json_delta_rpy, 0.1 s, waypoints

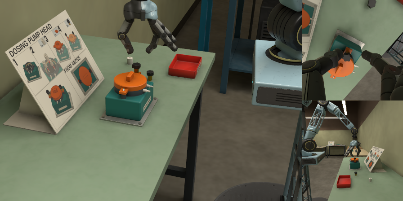R 569 13 191, 0 0 -100, -94 -35 0, 42, tips 0 -34 176, 30 125 157, 0 31 178, -30 117 163. Camera 248 1566 856, 15 -86 -48, -98 -19 3

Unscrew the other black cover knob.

{"arm": {"position": {"x": 2.2, "y": 19.4, "z": 13.9}, "rotation": {"roll": 0.0, "pitch": 0.0, "yaw": -18.0}, "thumb": {"thumb_x": 0.0, "thumb_y": -0.2, "thumb_z": -0.1}, "index": {"index_x": 0.0, "index_y": 0.4, "index_z": 0.1}, "middle": {"middle_x": 0.0, "middle_y": 0.1, "middle_z": 0.0}, "ring": {"ring_x": 0.0, "ring_y": 3.7, "ring_z": -3.6}}}
